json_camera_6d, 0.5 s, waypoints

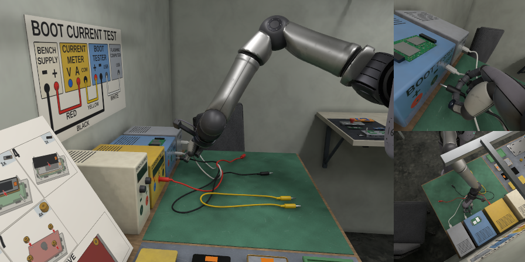R -35 92 954, -47 83 31, 16 -26 95, 1, tips 14 29 91, 17 46 92, 6 38 53, -9 37 47. Base. Camera 1200, -1 -96 -26
{"arm": {"position": [-0.035, 0.092, 0.954], "rotation": [-0.867, -0.498, 0.015, 0.165, -0.258, 0.952], "gripper": 0.001, "thumb": [0.014, 0.029, 0.091], "index": [0.017, 0.046, 0.092], "middle": [0.006, 0.038, 0.053], "ring": [-0.009, 0.037, 0.047]}, "base": [0.000, 0.000, 0.000]}

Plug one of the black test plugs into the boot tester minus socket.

{"arm": {"position": [-0.039, 0.091, 0.954], "rotation": [-0.892, -0.424, 0.158, 0.291, -0.268, 0.918], "gripper": 0.001, "thumb": [0.016, 0.040, 0.085], "index": [0.017, 0.036, 0.086], "middle": [0.006, 0.038, 0.052], "ring": [-0.009, 0.037, 0.047]}, "base": [0.000, 0.000, 0.000]}
